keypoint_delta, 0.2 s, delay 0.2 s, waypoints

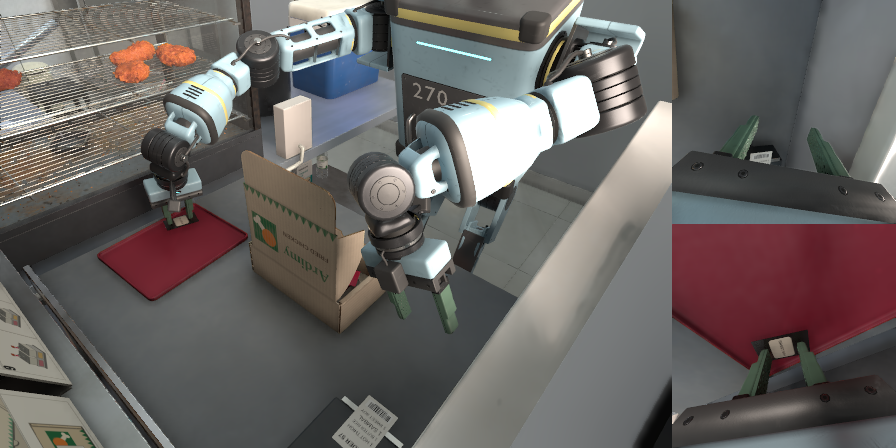R -358 604 797, -14 96 24, -85 0 -52, 37. L 138 459 384, 38 91 -20, 66 -41 -63, 68. Base. Camera 630, 2 61 79, 100 -3 0

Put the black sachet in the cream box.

R499510501501500501501500501 L500500501 B499500500
